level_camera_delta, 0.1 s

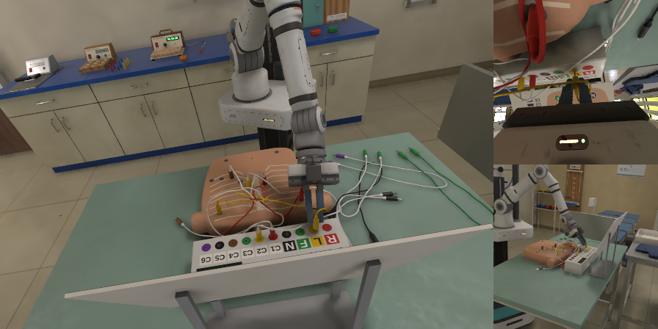R 88 490 403, -6 66 -75, 100 0 -8, 11. Base. Camera 1374, -9 62 78, 99 14 0

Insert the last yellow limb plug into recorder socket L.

R498504497501500500489 B500500500
